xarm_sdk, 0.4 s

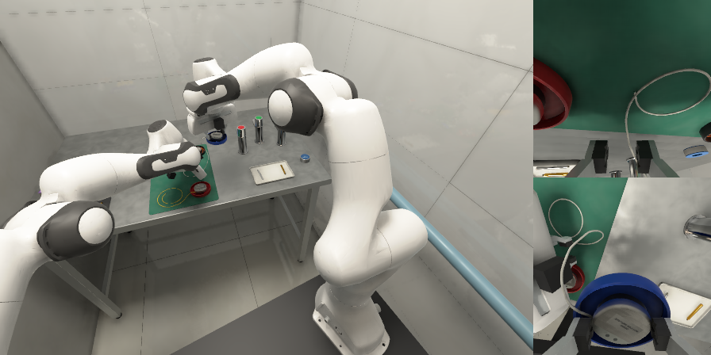R 755 -232 196, 0 0 -100, 21 -98 0, 50. L 755 -125 48, 15 -35 -93, 98 20 9, 24. Camera -90 -38 719, 66 -33 -67, -45 -89 0
right.set_servo_cartesian([755.0, -231.8, 195.9, 179.8, -0.1, 12.0])
right.set_gripper_position(533)
left.set_servo_cartesian([754.7, -125.5, 47.8, 174.5, 21.6, 99.3])
left.set_gripper_position(256)

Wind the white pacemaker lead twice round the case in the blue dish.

right.set_servo_cartesian([755.0, -231.6, 196.9, 179.8, -0.1, 12.0])
right.set_gripper_position(402)
left.set_servo_cartesian([762.8, -130.9, 23.4, 175.1, 22.0, 99.3])
left.set_gripper_position(166)
